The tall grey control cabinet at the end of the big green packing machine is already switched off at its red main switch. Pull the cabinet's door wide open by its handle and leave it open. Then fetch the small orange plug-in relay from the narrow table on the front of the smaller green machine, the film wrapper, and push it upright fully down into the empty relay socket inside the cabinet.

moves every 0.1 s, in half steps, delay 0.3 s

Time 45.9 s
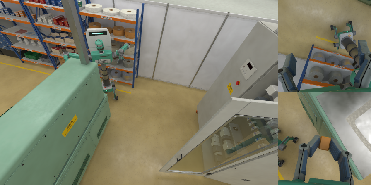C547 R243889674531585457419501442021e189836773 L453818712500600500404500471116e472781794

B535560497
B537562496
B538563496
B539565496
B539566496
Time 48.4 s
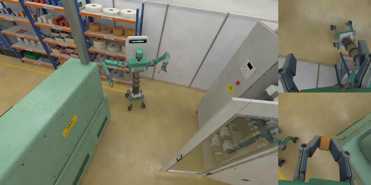C547 R417889631528585455415500447021e369836734 L629818655500600500403500477116e652781735

B524541498
B522538498
B521534498
B518531498
B516527499
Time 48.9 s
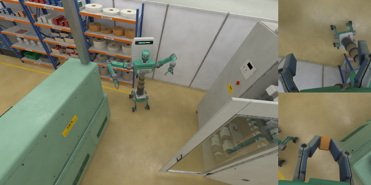C547 R442889623528585455414500448021e395836727 L655818645500600500402500478116e678780725

B514524499
B512519499
B509515499
B507511499
B505508499
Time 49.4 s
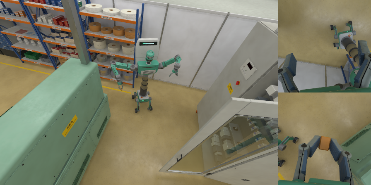C547 R458889619527585455414500449021e412836722 L672818639500600500402500479116e695780719

hold
B502501501
B505499504
B510498507
B516498511
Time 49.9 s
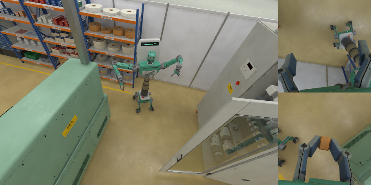C547 R464889617527585454414500449021e418836721 L677818637500600500402500479116e701780717

B521497514
B526497518
B530496521
B535496524
B540495527
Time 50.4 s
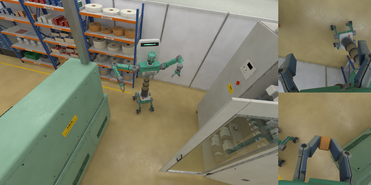C547 R467889608529585455415501447021e419836710 L680818634500600500403500476116e702781714

B545495531
B549494534
B552494536
B555494538
B559494541
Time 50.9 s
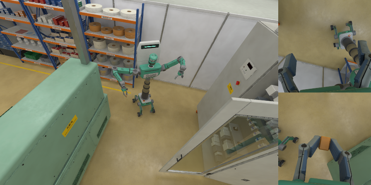C547 R482889580533585458421500439021e424836677 L691818625500600500405500468116e706781707

B563494543
B566493545
B569493547
B571493549
B574493551
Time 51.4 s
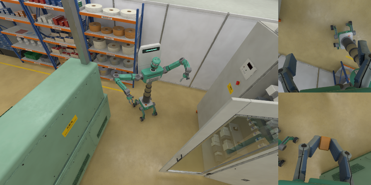C547 R509889539538585463430501429021e438836628 L710818613500600500411500455116e713781697

B575493552
B577493553
B578493553
B579492554
B579492555
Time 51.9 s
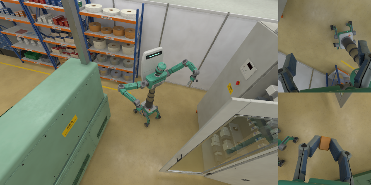C547 R551889494544585470443501418021e466836568 L736818601500600500420500440116e725781685

B579492555
B579493555
B579493554
B579493554
B578493553
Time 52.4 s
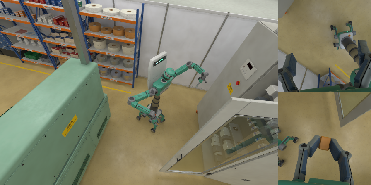C547 R605889453549585480460501408021e507836510 L766818594500600500433500426116e739781674

B576493553
B574493551
B572493550
B570493548
B568493547
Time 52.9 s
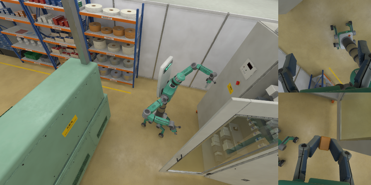C547 R666889424552585489479501402021e559836461 L797818594500600500449500414116e755781667

B565493545
B562493543
B558494540
B554494538
B550495535
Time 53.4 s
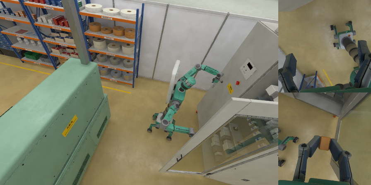C547 R724889408553585498496501400021e612836427 L824818598500600500464500407116e770781663

B547495532
B543495529
B538495526
B533496523
B529496520
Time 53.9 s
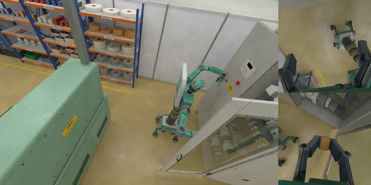C547 R770889403553585505509501400021e656836407 L844818604500600500477500403116e782781661

B524497517
B519497513
B514498510
B509499506
hold
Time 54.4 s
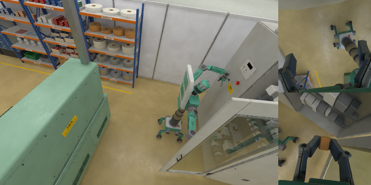C547 R798889403552585509517501401021e684836398 L856818609500600500485500401116e790781661

hold
hold
R544494501500508500500
R594492496500516500500
R623494495500520500500
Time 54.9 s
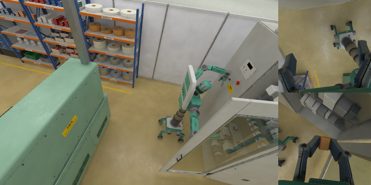C547 R805889403552585510519500402021e691836396 L859818611500600500486500401116e792781661

R621492497499520498500
R617488497499520498500
R614486497497520499500
R617488497497520499500
R618490499499520498500e629542515
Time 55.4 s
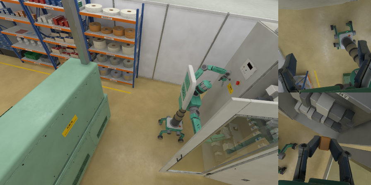C547 R826888402553585505507501400021e712845390 L859818610500600500486500401116e792781661

R617490497499522498500e629538525
R613490498499522498500e625528533
R603488497496518498500e611520538
R587490499496514498500
R567490498498512497500
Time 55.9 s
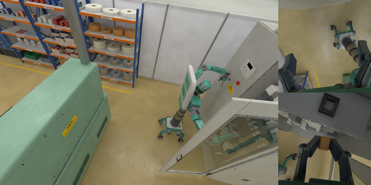C547 R856887401552585495490501401021e745856392 L859818611500600500486500401116e791781661

R548492499499510498500
R524492500
R508494502
R498496501
hold
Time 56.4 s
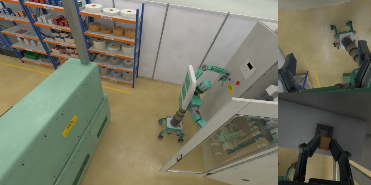C547 R877885400552585488477500403021e766858400 L859818611500600500486500401116e791780661

hold
hold
hold
R499496503
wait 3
R512502499
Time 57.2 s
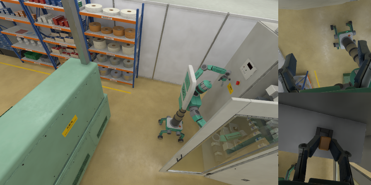C547 R878885400552585488477500403021e767858401 L858818611500600500486500401116e791780661

R521510495
R518516498
R507518500
R498518504
R495518503
R497518502e503516505
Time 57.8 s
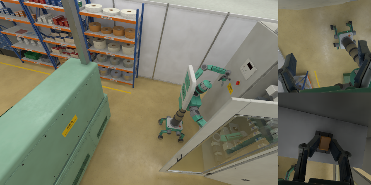C547 R882888399551585488477500403021e770858402 L859818611500600500486500401116e791780661

R498518501
R499518503
R497514502
R497506502
R497506502
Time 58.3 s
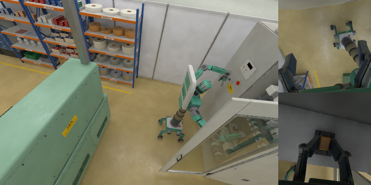C547 R882894399552585488477500403021e769861403 L858818611500600500486500401116e791780661

hold
hold
R497506502501500502525
hold
hold
hold
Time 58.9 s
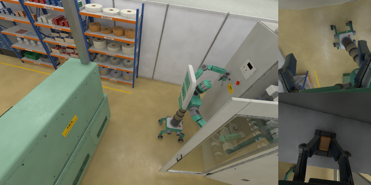C547 R882895399552584488477500403021e769862402 L858818611500600500486500401116e791780661

hold
hold
R498498501
R498494501
R485474506
R462442512
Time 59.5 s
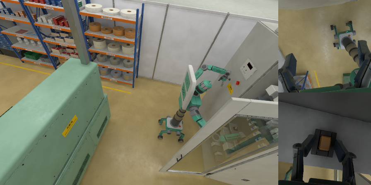C547 R882896399552585488477500403045e769862402 L858818611500600500486500401116e791780661

R433428519e455478473
R409444523e434488468
R397466527e421492467
R396478528
R396484528
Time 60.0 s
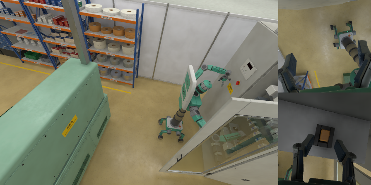C547 R875888401552585488477500403046e764858399 L859818610500600500486500401116e791780661

R394486529
R393484528
R394482529
R415486525
R454492515
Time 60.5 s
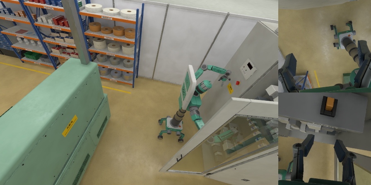C547 R849882407552584487477500403046e741854391 L858818610500600500486500401116e791780661

hold
hold
hold
hold
hold
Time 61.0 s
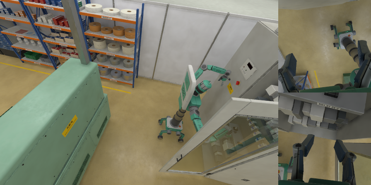C547 R833880411552585488477500403046e726849389 L858818611500600500486500401116e791780661

hold
hold
hold
hold
hold
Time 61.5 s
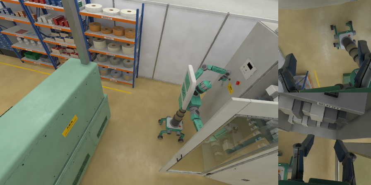C547 R833880411552585488477500403046e726849389 L858818611500600500486500401116e792780661

hold
hold
hold
hold
hold
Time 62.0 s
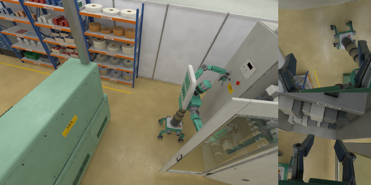C547 R833880411552585488477500403046e726849389 L858818611500600500486500401116e792780661

hold
hold
hold
hold
hold
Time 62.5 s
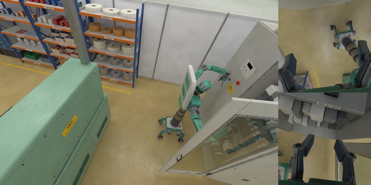C547 R833880411552585488477500403046e726849389 L858818611500600500486500401116e792780661

done
